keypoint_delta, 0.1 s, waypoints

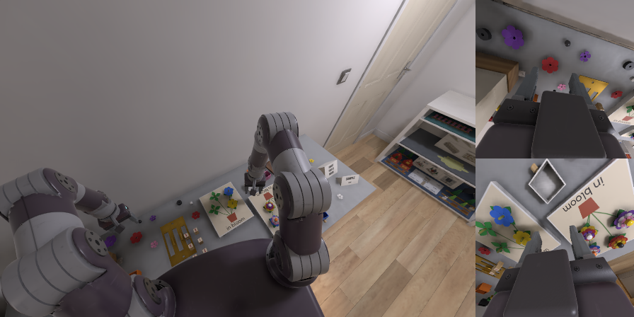R 78 762 431, -1 100 -1, 100 1 1, 58. L -486 761 259, 0 100 0, 79 0 61, 63. Base. Head -17 50. Camera 872, 0 77 64, 100 0 0

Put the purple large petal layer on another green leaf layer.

R522499494502501499502500499 L485500498492500509510501489 B500500500 E501500
